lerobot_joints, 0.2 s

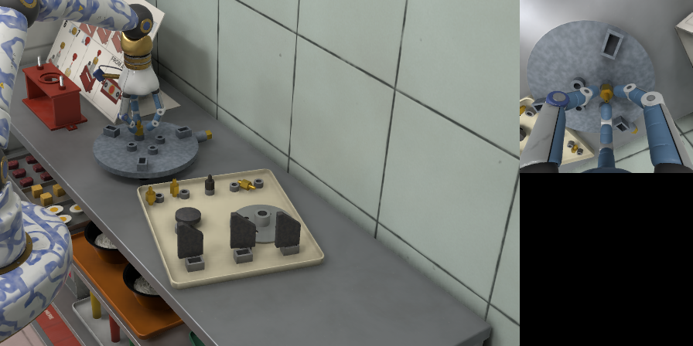R joints -48 54 -41 76 36 64 -6, 574 231 76, 0 0 -100, 99 14 0, 26, tips 0 -21 146, 18 11 147, -18 11 147. Torso joints 527. Base. Camera -469 -1195 1040, 60 60 -53, 72 -69 4
{"j1.pos": -47.8, "j2.pos": 53.8, "j3.pos": -41.3, "j4.pos": 75.8, "j5.pos": 36.5, "j6.pos": 63.6, "j7.pos": -6.0, "grip.pos": 19, "thumb_x.pos": 0.0, "thumb_y.pos": -21.2, "thumb_z.pos": 146.4, "index_x.pos": 18.4, "index_y.pos": 10.5, "index_z.pos": 146.8, "middle_x.pos": -18.3, "middle_y.pos": 10.7, "middle_z.pos": 146.5, "t1.pos": 527.2, "forward.pos": 0.0, "left.pos": 0.0, "turn_left.pos": 0.0}

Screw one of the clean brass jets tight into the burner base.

{"j1.pos": -45.4, "j2.pos": 52.8, "j3.pos": -36.9, "j4.pos": 75.0, "j5.pos": 32.6, "j6.pos": 63.1, "j7.pos": -29.9, "grip.pos": 18, "thumb_x.pos": 0.0, "thumb_y.pos": -21.5, "thumb_z.pos": 146.6, "index_x.pos": 18.4, "index_y.pos": 10.4, "index_z.pos": 146.9, "middle_x.pos": -18.4, "middle_y.pos": 10.8, "middle_z.pos": 146.5, "t1.pos": 528.3, "forward.pos": -0.1, "left.pos": 0.0, "turn_left.pos": 0.0}
